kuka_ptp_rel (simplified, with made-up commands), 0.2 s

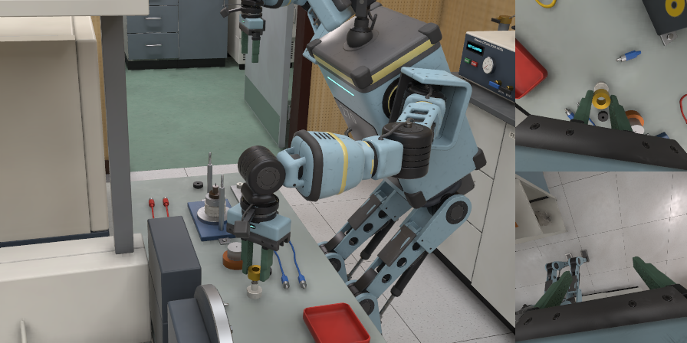R joints 60 115 -6 127 123 -96 31, 305 -421 215, 0 0 -100, 0 -100 0, 110. L joints 127 58 -98 57 -86 90 -143, 580 557 55, 0 0 -100, 62 -78 0, 29. Torso joints 359. Base. Camera 901 1500 716, -29 -86 -42, -95 30 4

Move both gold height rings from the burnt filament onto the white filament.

R: PTP_REL {A1 0.09, A2 0.00, A3 -0.06, A4 0.02, A5 0.01, A6 -0.01, A7 0.00}
L: PTP_REL {A1 -0.48, A2 0.01, A3 0.00, A4 0.04, A5 0.01, A6 -0.49, A7 0.03}
L: GRIP(19.9)
